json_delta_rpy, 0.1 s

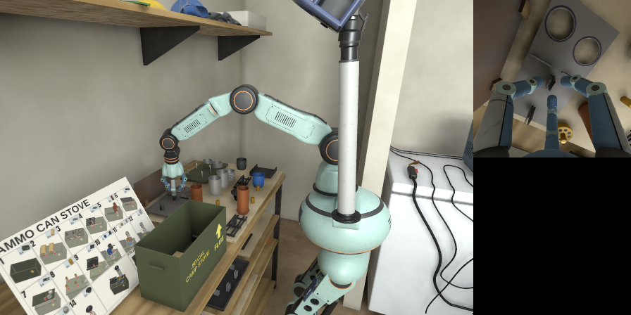R 635 99 77, 9 -15 -98, -100 -1 -9, 33, tips 0 -25 147, 21 12 147, -21 12 147. Base. Camera -66 1107 659, 35 -87 -34, -93 -37 0

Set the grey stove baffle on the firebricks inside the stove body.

{"arm": {"position": {"x": -0.4, "y": -0.3, "z": -7.2}, "grip": 0.24}}
